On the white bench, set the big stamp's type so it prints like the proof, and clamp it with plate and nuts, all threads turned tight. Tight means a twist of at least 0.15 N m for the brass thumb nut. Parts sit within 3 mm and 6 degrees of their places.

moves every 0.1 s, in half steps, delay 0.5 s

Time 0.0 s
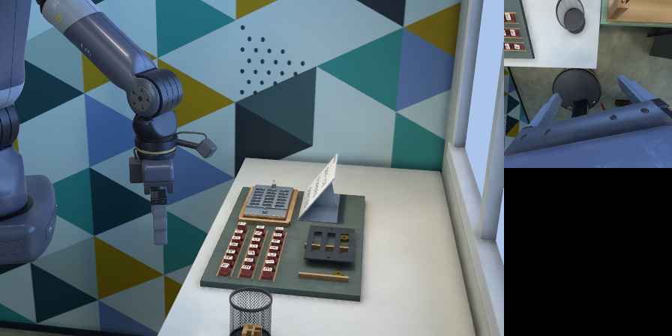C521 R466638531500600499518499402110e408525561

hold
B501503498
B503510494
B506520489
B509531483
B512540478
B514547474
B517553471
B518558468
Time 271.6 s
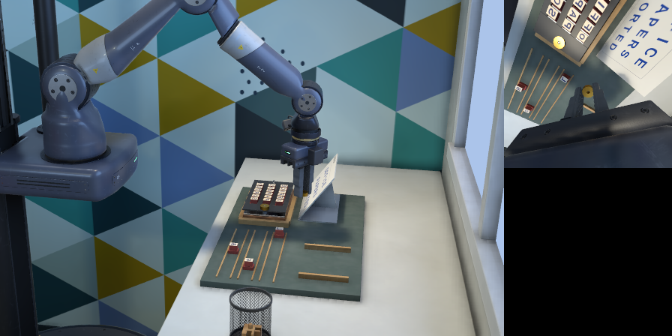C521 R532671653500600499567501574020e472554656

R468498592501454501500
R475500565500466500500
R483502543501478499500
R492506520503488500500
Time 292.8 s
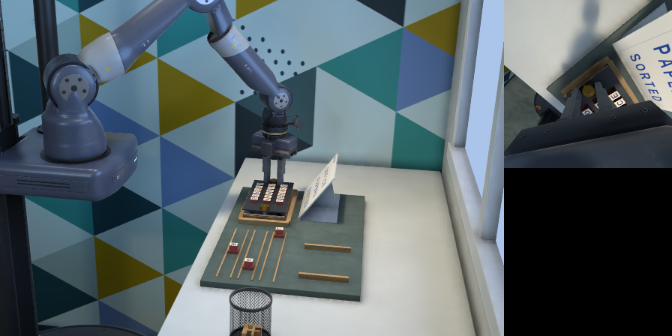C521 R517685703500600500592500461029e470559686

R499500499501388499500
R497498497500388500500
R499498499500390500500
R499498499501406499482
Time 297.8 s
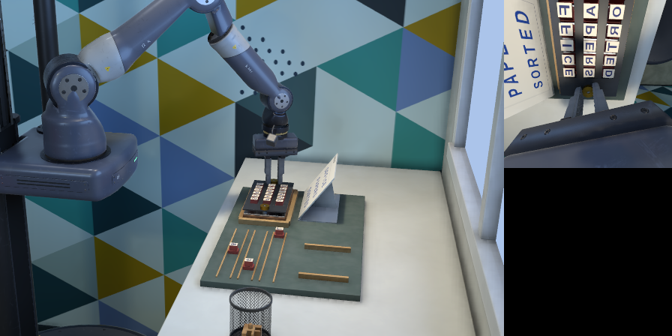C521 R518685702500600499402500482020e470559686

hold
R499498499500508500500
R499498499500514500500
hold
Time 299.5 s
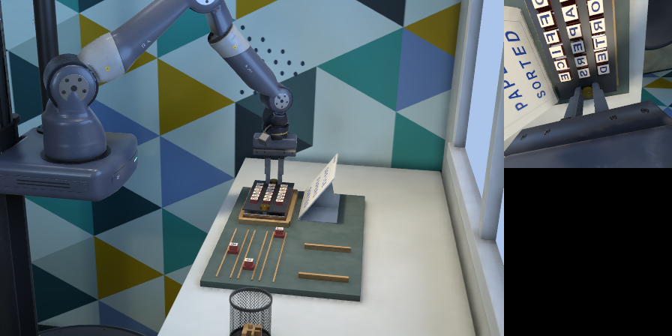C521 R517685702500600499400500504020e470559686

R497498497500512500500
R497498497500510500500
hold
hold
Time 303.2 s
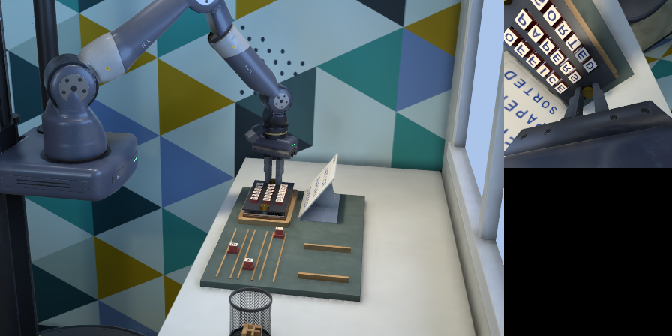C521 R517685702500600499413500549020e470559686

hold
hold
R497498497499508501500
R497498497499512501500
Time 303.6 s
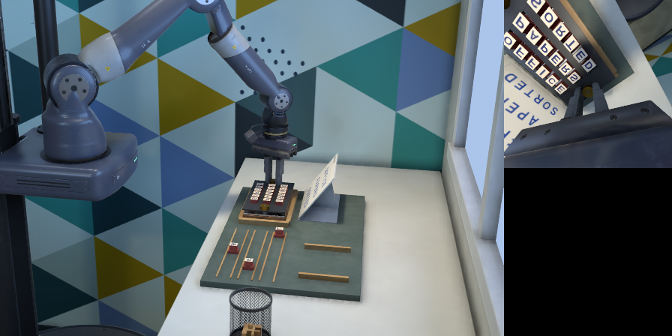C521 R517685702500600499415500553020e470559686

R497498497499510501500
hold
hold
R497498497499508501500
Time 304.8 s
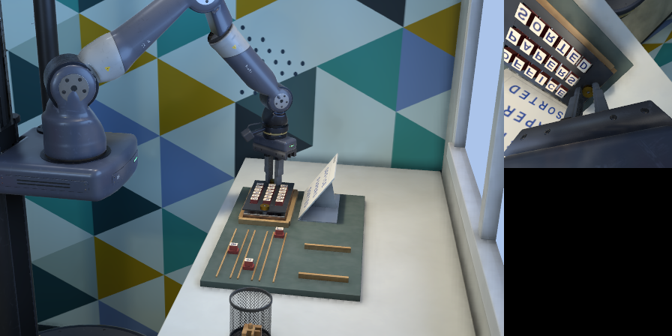C521 R517685702500600499424501565020e470559686

R499498499500494500500
R499498499500460500500
R500496500501422499500
R499496501501404499500
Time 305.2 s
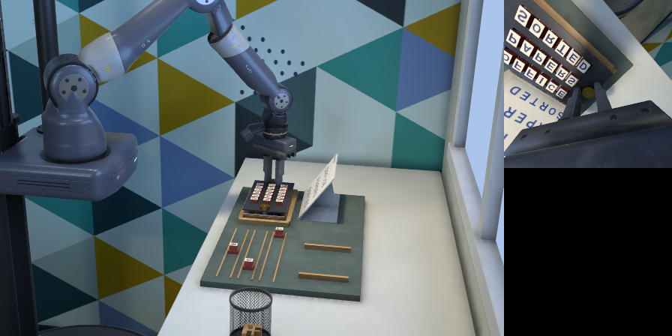C521 R517685702500600499425500566029e470559686

R497496500500402500500
R497496500500402500500
R499496499500402500500
R499498499500402500500
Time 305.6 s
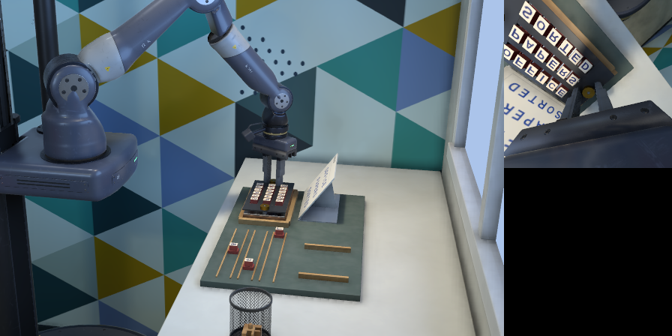C521 R517685702500600499417500556029e470559686

R499498499500408500481
R499498499501444501500
R499498499501480501500
hold
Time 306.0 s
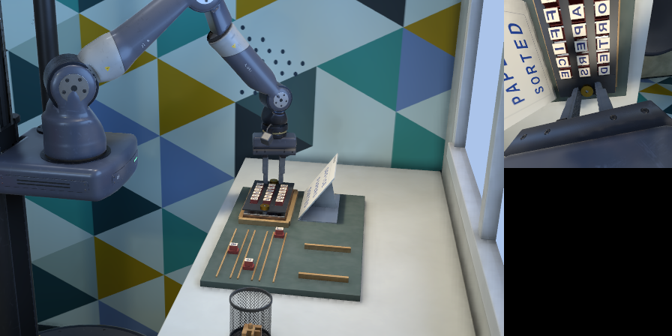C521 R517685703501600499401500486029e470558686

hold
hold
R496498499500542500500
R496498499500582500500
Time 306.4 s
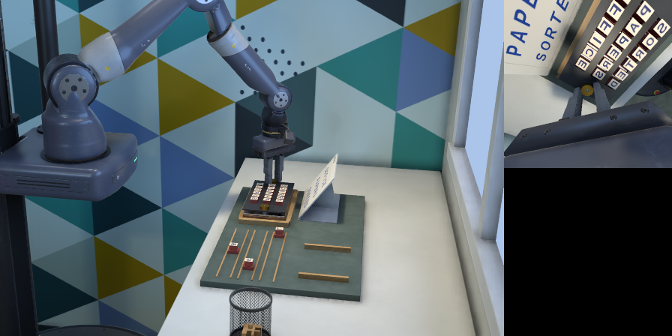C521 R517685703501600500427500432022e470558686

R496498499500596500500
R497498497500596500500
R496498496500598500500
R494498497499594501500
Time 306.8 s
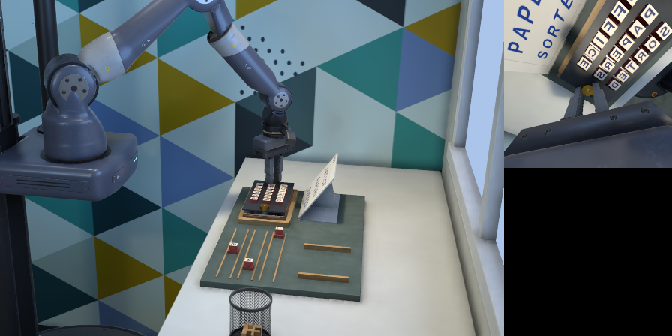C521 R517685703501600500426500433021e470558686

R494498497499572501500
R494498497499546501500
R494498497499536501500
R494498497499534501500
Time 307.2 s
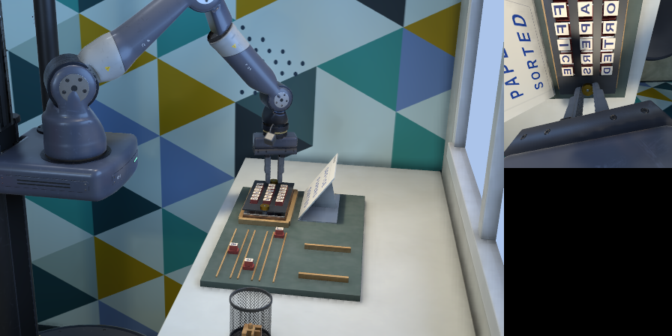C521 R517685703500600500400500496021e470558686

R494498497499534501500
R494498497499538501500
R494498497499560501500
R494498497499578501500
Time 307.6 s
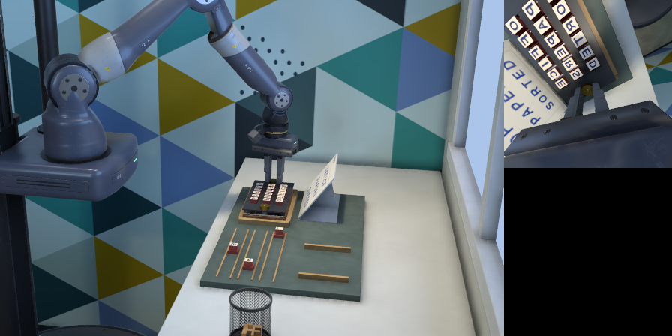C521 R518685703500600500409500541021e470558686

R494498497499556501500
hold
hold
hold
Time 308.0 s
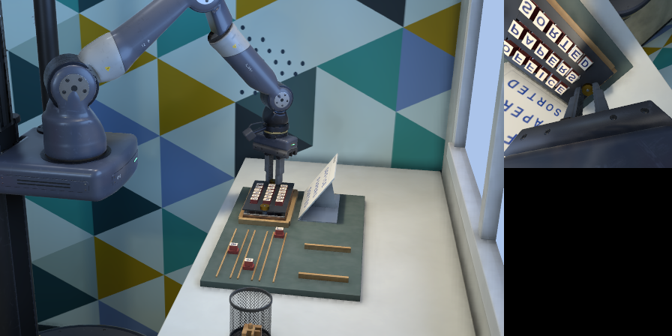C521 R518685703500600500424500565021e470558686

R499498499500500500500
hold
hold
hold
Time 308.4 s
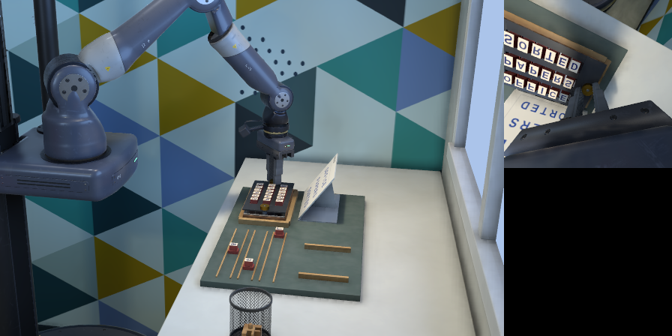C521 R518685703500600500447500585021e470559686

R499498499500500500510
R499498499500500500508
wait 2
R496498499500486500500
R494498497500444500500
R496498499500408500500
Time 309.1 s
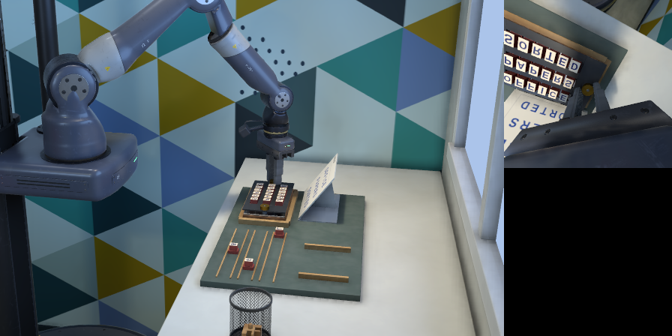C521 R518685703500600499447500585028e470559686

R497498497500394500500
R499498499500392500500
R499498499500390500500
R499498499500392500500
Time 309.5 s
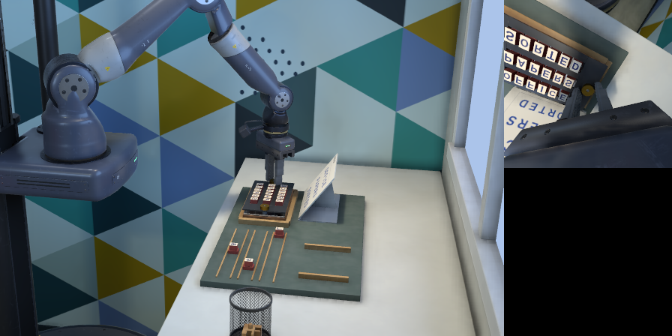C521 R517685703500600499439501579029e470559686

R499498499501392501500
R499498499501392501500
R497498497501390499500
R499498499501390499500
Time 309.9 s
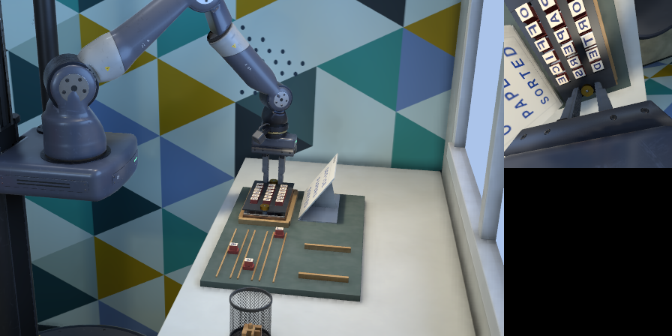C521 R517685703500600499401501512029e470558686

R499498499500392500500
R499498499500392500500
R497498500501392501500
R499498499501390501500
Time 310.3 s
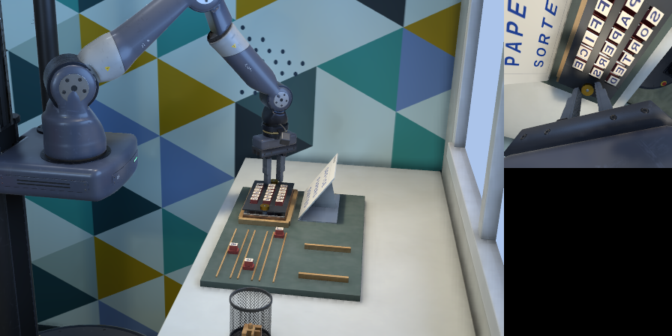C521 R517685703501600499423500436029e470558686

R499500499500392500500
R497498497501408499482
R497498500501452499500
R499498499500486500500
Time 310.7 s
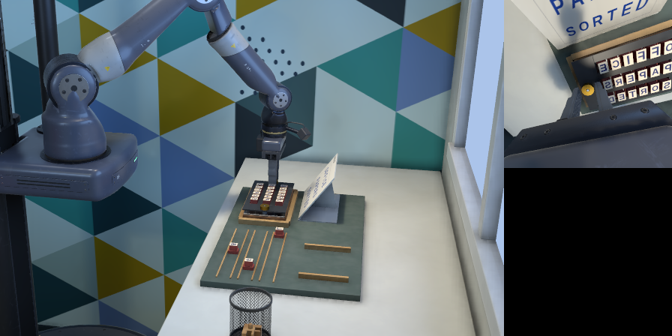C521 R517685703501600500495500400029e470558686

hold
hold
hold
R497498500500542500500
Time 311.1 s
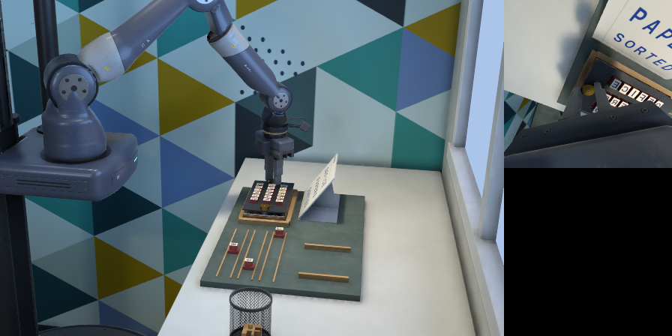C521 R517685703500600501561501421022e470558685

R497498500500584500500
R497498500500600500500
R497498500500596500500
R499498499499574501500
R499498499500550500500
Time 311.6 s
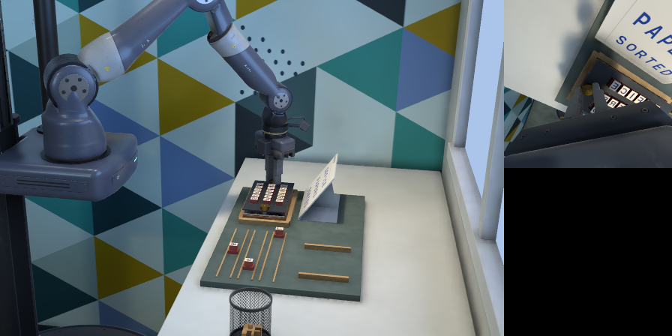C521 R517685703500600501560500420020e470558685

R499498499500538500500
R499498499500484500500
hold
hold
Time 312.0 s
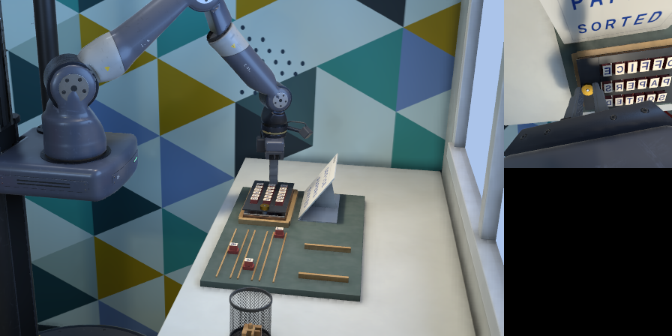C521 R517685703501600501495501400020e470558685

hold
hold
R499498499500512500500
R499498499500522500500
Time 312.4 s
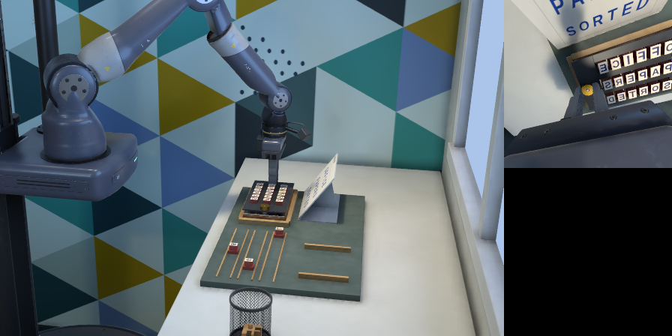C521 R517685703501600500488501401020e470558685

R499498499500518500500
hold
hold
R499498499500502500510
R499498499500502500509
